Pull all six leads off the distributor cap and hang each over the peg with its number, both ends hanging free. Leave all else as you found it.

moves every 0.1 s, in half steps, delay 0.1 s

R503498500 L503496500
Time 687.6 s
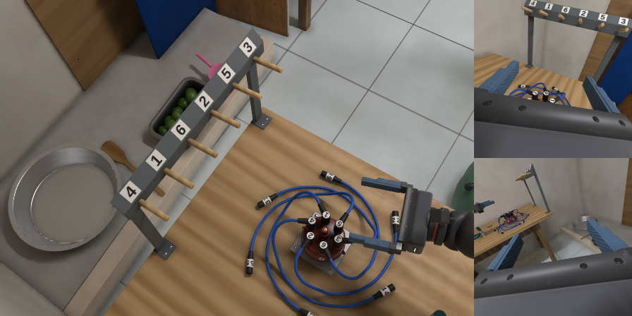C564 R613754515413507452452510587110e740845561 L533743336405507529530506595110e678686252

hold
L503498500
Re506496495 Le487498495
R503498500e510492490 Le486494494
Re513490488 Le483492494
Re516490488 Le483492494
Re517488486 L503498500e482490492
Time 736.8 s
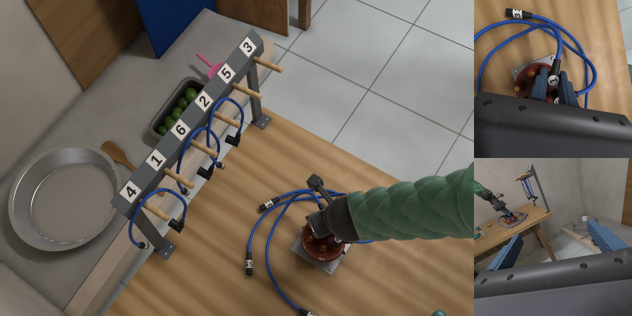C564 R613754516413507452453510587110e772809536 L521781346485592535592500540019e586621297

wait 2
L501486499
L501472499
L501450499
L500424500503498503500
L497402500510488505500
L496398501518478505500
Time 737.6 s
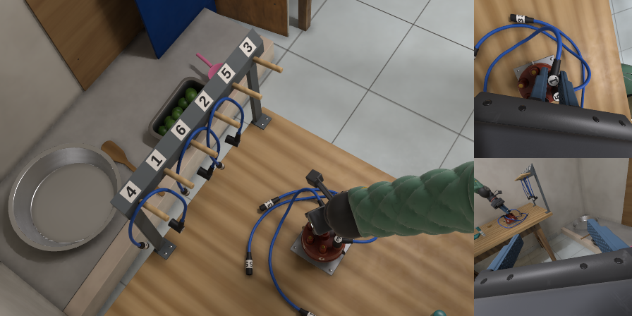C564 R612754515413507452452510587110e772809536 L520773346484592536591500541019e591615298

L489390500524474508500
L486388500525474507500e584482455
L483384499527474508500e583482463
L484382501527472508500e580486466
L486382502525472507500e578490466
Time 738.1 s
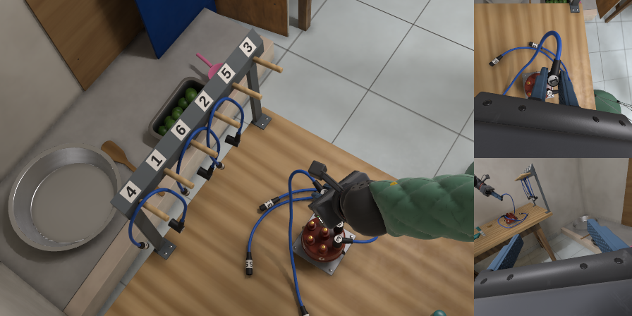C564 R613754515413507452453510588110e772810536 L517743345469582549580494560019e615607287

L486380500525472507500e575492471
L486380497527472508500e573494476
L486384497525474509500
L483380497525472509500
L482380495527472508500
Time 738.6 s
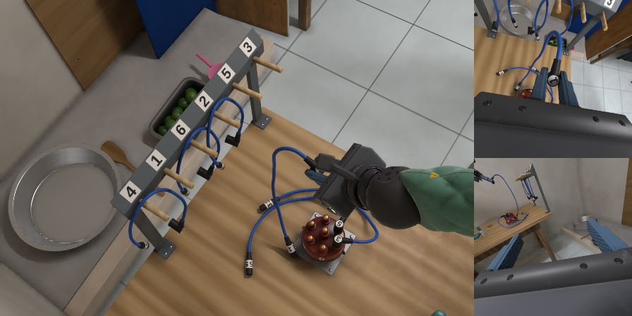C564 R613754515413507452453510587110e771810537 L512712345450567556562483576019e638603280

L478382494527472508500
L469386490527472508500
L450402484524472508500
L429424476525472509500
L412472476527472508500
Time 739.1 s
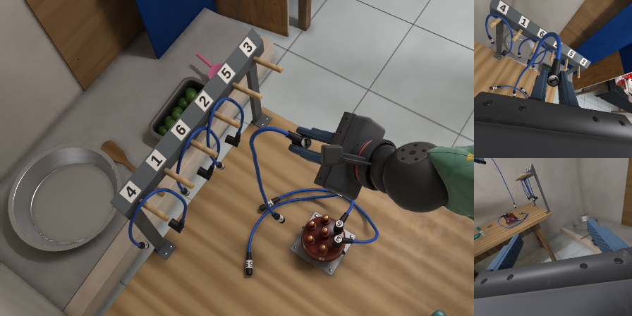C564 R613754516413507452453510588110e771810537 L503682342432550553542467584019e650603277

L407516474527472508500
L424554486524472508500
L445576500522472509500
L464586512518478508500
L475590520513486505500
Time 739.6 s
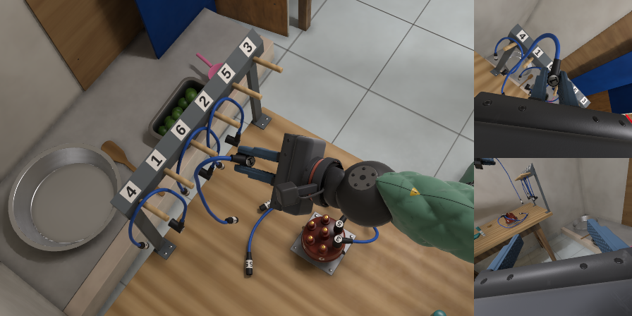C564 R612754515413507452452510587110e771810537 L481689337416533544523449583019e635633259

L478598526506492503500
L478600526
L484572518
L496528507
hold
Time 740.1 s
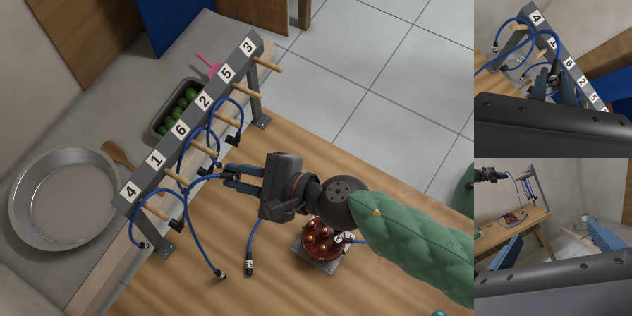C564 R613754516413507452453510588110e772810537 L474714343413529540519445581019e622665251

L508494500
L504496502
hold
hold
hold
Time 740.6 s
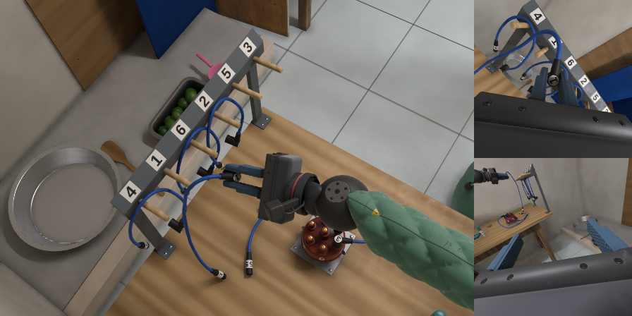C564 R613754516413507452453510588110e772810537 L474714343413529539518445581019e622665251

hold
hold
hold
hold
L503496500
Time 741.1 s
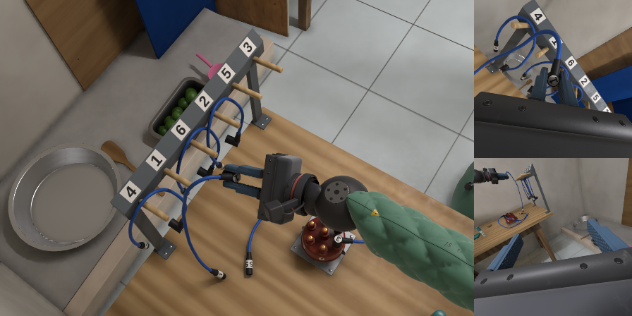C564 R613754515413507452453510587110e772810537 L474714343413529539518445581019e622665251

hold
hold
hold
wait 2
L481500512
L457506524
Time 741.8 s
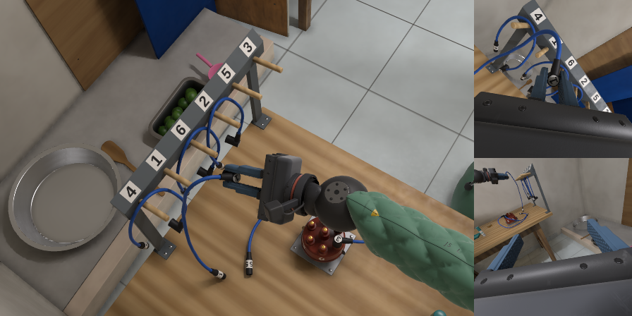C564 R613754515413507452453510587110e772810537 L474714343413529539518445581019e622665251

L447510531
L448510529500500500500
L452510528
L460514524
L475534515
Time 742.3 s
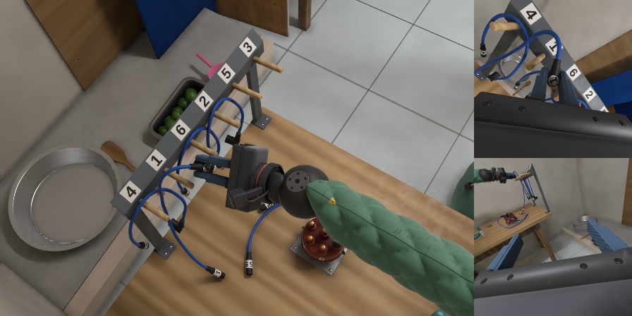C564 R612754515413507452453510587110e771810537 L459719350413529540518445581019e607669256

L491554508
L498562504
L500566503
L500566503
L503568503
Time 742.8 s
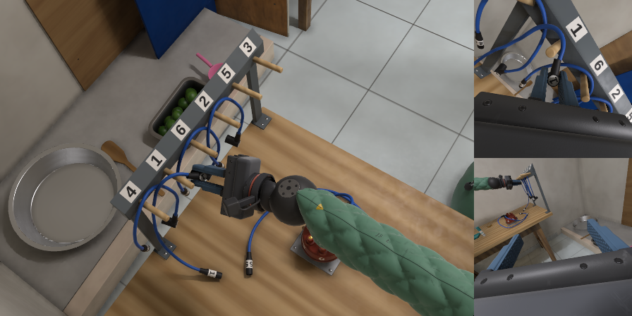C564 R613754515413507452453510588110e772810537 L456735352413528540519445581019e601680258

L500572500496502498500
L499580501490506498500
L501584504482512498500
L503590506475516499500
L503588506472518499500
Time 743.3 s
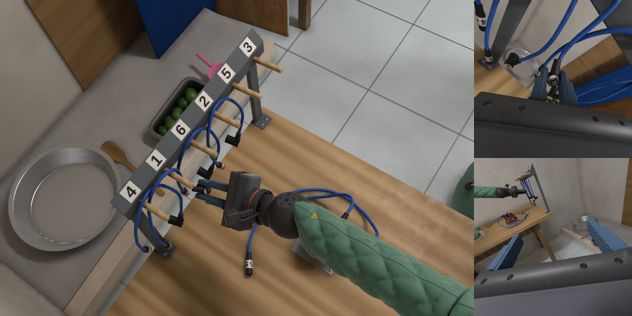C564 R613754515413507452453510587110e772810537 L455756354416533542525453585019e596688261

L500586506470520498500
L500588506469520499500
L500580506473520500517
L501548501483512499500
L503514500
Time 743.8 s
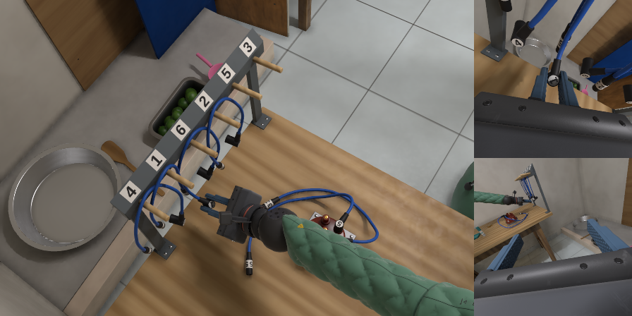C564 R613754515413507452453510587110e772810537 L454780355424545547540476588019e587693266

hold
L504494499
hold
hold
hold
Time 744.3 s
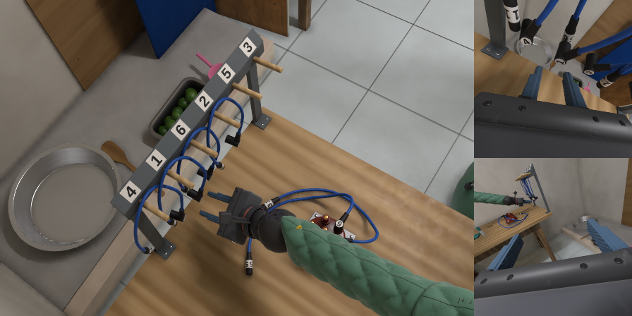C564 R613754516413507452453510588110e772810537 L454781355424546547541477588036e587693267

hold
L503494500
hold
hold
hold
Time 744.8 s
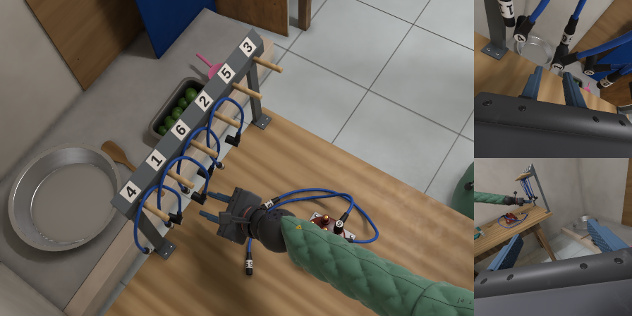C564 R613754515413507452453510587110e772810537 L454781355424546547541477588036e587693267

hold
hold
hold
hold
hold
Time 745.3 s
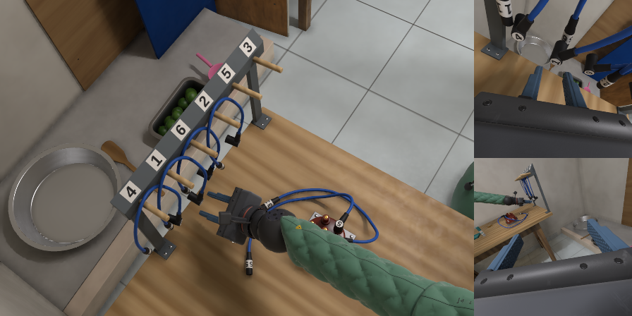C564 R613754515413507452453510587110e772810537 L454781355424546547541477588036e587693267

L532478484
L558464468497502500500e541474470
L552466471492506500500
L532480487489510500500
L519492496489512497500
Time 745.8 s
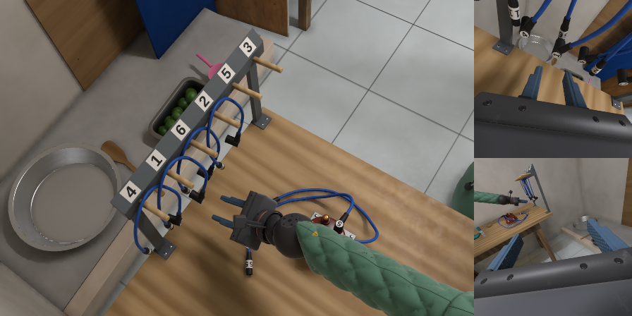C564 R613753515413507452453510588110e772809537 L463775350426548547543481588036e594687262

L517490495489512497500
L520488495489512500500
L521486496489512500500
L521484496487512498500
L523488498486512500500
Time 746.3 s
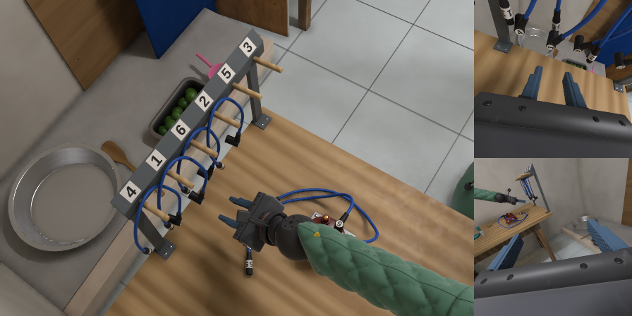C564 R613754515413507452453510588110e772810537 L467773349432554549552489585036e594676263

L523488498486514500500
L524486499485516498500
L527484500482518498500
L531482498480520496500
L537478498476522495500
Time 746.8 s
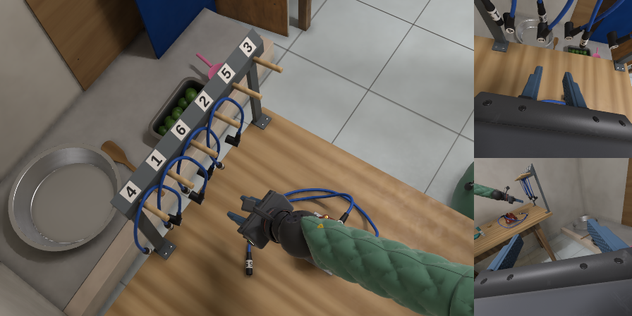C564 R613754515413507452453510588110e772810537 L474771348440563550564501577036e593661267

L541478500473524498500
L542476501472526496500
L542478499472526496500
L542480499472526496500
L543484496473526495500
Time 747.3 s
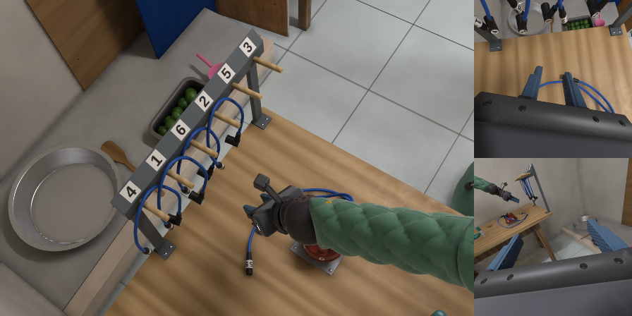C564 R613754516413507452453510588110e772809537 L484766348453577544580516557036e591637280

L544486497473526495500
L547486497472526496500
L547488497473526498500
L545490496473526498500
L545494496472526496500
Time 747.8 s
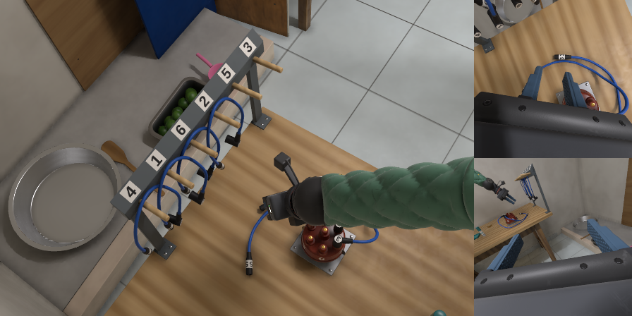C564 R613754516413507452453510588110e772810537 L496763348465588533592525531036e589619296

L545494496472526496497
L547496497472526496497
L545496496472524496500
L545498496472524496500
L547496495472526496500
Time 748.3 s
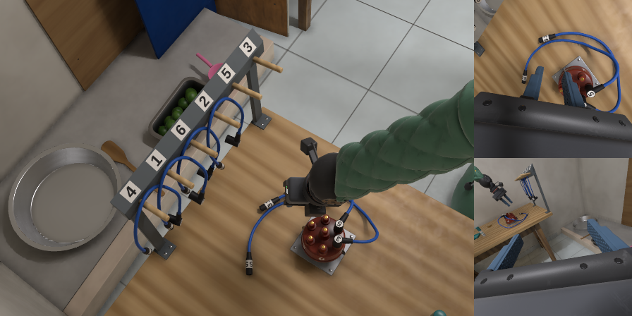C564 R613754516413507452453510588110e772810537 L507763347474595515597526501033e587604317

L547496495472526496500
L543496496475524496500
L534498498480520496500e487488559
L530498497483516497500e495498518
L529496492485514498500e500500500
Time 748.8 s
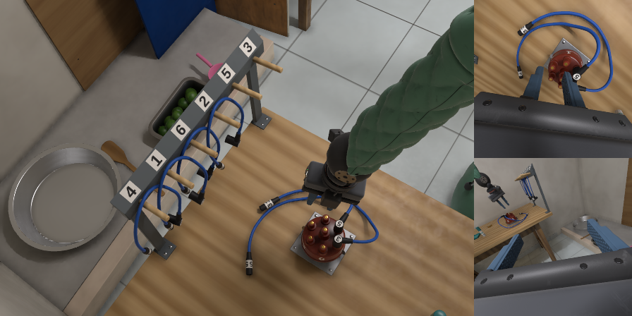C564 R613754516413507452453510587110e772809537 L518763346479598498595520474033e584595340

L533496494482518498500e501500499
L538496497475522496497e500500497
L541496497472524496500e499502499
L540498496473526498500e496504498
L533510491473526498500e483516491
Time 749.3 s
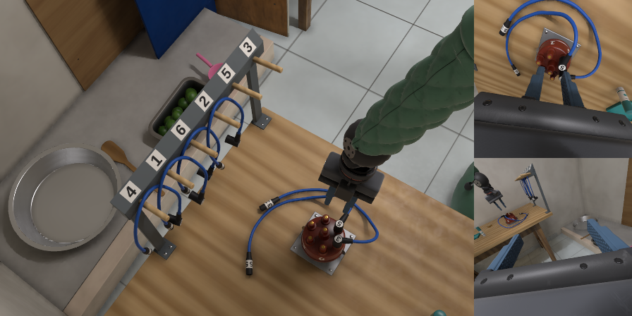C564 R613754516413507452453510588110e772810537 L527763344480596481588509453030e586594341

L517524486475524499500e468534483
L508522488482516498500e469532488
hold
L503498500
hold
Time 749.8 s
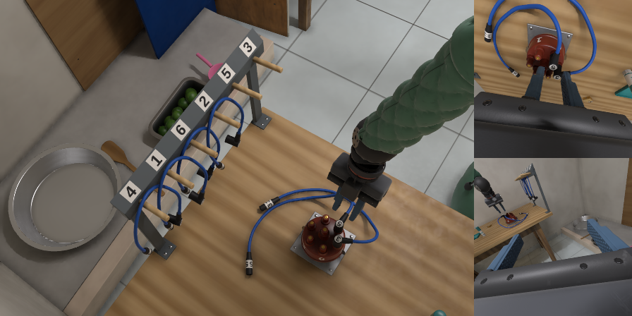C564 R612754515413507452453510587110e771810537 L530768342478593470580500440030e582598337

hold
L503496500
L500504497
L497524491e479536457
L493540487e474560420
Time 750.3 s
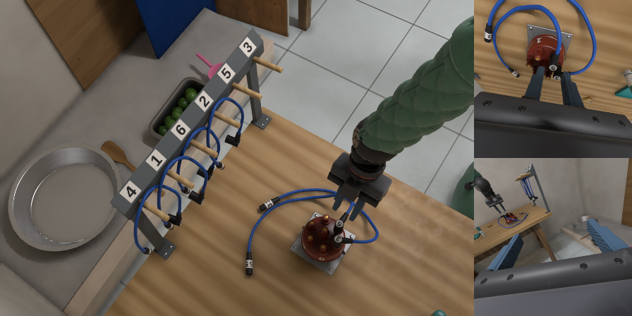C564 R613754516413507452453510587110e772810537 L530769342478593470580500440030e582599337

L492544483e476566416
L492538486e481562430
L495526491
L499518496
L501508499
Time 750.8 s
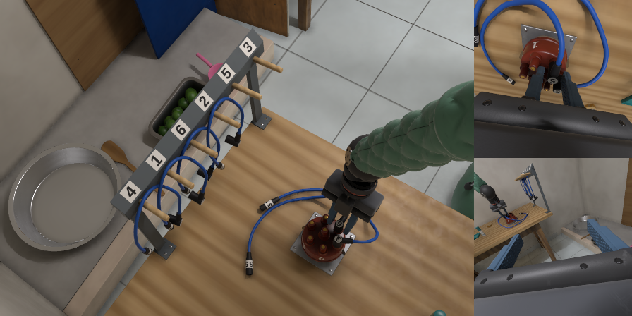C564 R613754515413507452453510588110e772810537 L527780338478593470580500440030e578613318

L501504499
hold
hold
L503496500501500501470
hold
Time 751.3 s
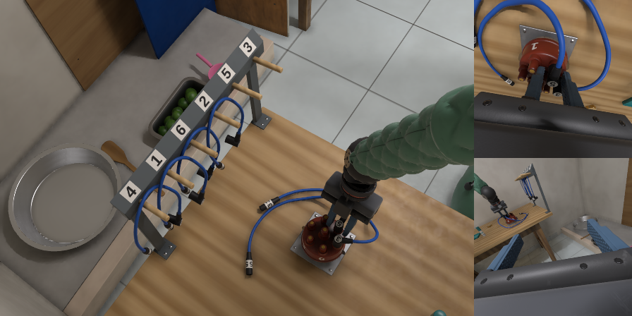C564 R613754515413507452453510587110e771810537 L527781338478593470580500440030e576615317

hold
hold
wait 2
L501486501e500502497
L501474501e513498482
L501450501e529484476
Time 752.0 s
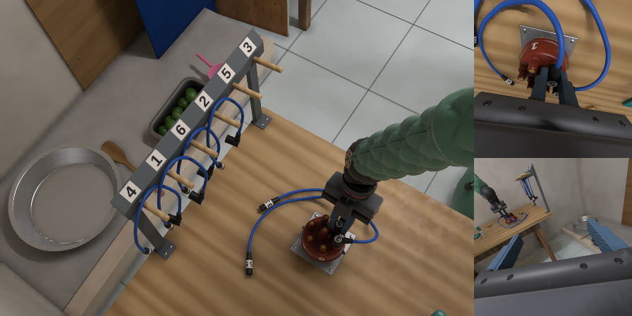C564 R613754515413507452453510587110e772810537 L527781338478593470580500440019e577615315

L501428501501498501500e542464486
L503416506510488502500e551452490
L504424510521476499500e556462478
L501426510526472498500e562470464
L500430508526472498500e562484453
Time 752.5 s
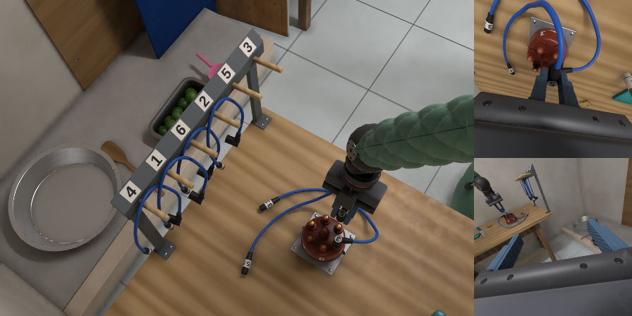C564 R613754516413507452453510587110e772809537 L528765339480595476586505448019e591605310

L500426511526470498500
L504424516526470498500
L502422517526470498500
L502422517527472500500
L501424516527472500500
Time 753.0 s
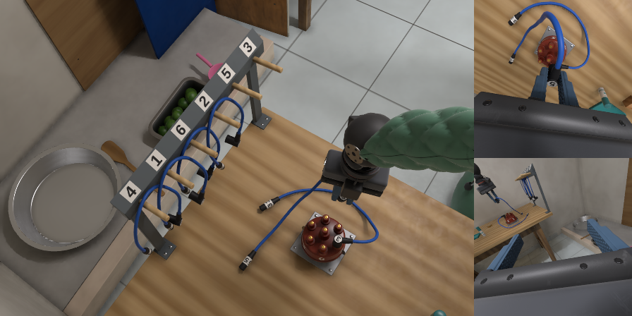C564 R613754515413507452452510587110e772809537 L527745342486599495596512476019e610602295

L501426516526472498500e550510459
L501424516526472498500
L501422516526472498500
L500422514526472498500e542522458
L500422514526470498500e539540445
